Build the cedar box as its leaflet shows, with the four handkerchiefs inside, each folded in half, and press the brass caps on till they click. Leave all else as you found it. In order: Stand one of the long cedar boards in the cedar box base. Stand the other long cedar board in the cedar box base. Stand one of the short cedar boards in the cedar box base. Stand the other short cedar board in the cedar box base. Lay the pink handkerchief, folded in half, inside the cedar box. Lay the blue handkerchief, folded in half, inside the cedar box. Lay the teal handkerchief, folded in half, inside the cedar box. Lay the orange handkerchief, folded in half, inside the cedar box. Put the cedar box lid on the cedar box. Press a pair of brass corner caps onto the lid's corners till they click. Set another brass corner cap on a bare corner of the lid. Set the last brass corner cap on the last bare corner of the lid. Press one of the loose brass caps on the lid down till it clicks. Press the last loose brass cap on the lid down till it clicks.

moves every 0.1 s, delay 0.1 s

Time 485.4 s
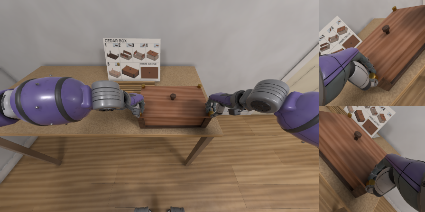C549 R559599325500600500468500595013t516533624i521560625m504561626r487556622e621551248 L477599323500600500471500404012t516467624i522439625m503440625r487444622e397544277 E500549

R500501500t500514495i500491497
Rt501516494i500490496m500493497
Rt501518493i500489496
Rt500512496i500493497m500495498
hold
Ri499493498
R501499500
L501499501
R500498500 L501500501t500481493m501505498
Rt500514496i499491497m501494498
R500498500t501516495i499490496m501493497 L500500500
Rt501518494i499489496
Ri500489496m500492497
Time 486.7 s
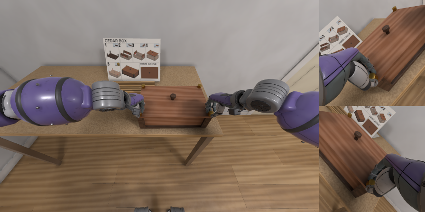C549 R559599324500600500468500595013t516533624i521561625m504561626r487556622e621551248 L477599323500600500471500404012t516467624i522439625m504440625r487444622e397544277 E500549

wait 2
Rt500509497i499494498m500496498 Lt500490497i499506498m500502499
R500499500t499500500i499500500m501500500 Lt501500500i500500501m500501500
R500500500t500499500i500501500m500501500r500501500 Lt500501500i500499500m500499500r500499500
Rt500499500i500502500m500502500r500502500 Lt500501500i500499500m500498500r500498500
Rt500499500i500502500m500502500r500503500 Lt500501500i500498500m500497500r500497500
Rt500498500i500503500m500503500r500504500 Lt500502500i500497500m500497500r500496500
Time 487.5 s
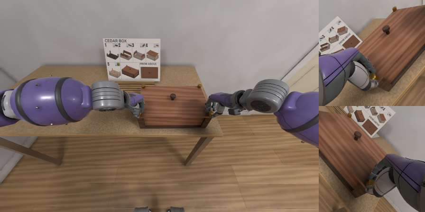C549 R559599325500600500468500595018t516530624i521563625m504563626r487557622e621551248 L477599324500600500470500404017t516470625i522438626m503438625r487442622e397544277 E500549

Rt500491500i500508500m500508500r500508499 Lt500508500i500492500m500492500r500492499
Rt500486500i500513500m500513500r500519500 Lt500513500i500487500m500487500r500487500
Rt500483500i500517500m500516499 Lt500516500i499484500m500486500r500484500
Rt500486500i500515500m500514499r500518500 Lt499515500i499485500m500485500r500481500
Ri500509500r500512500 Lr500486500
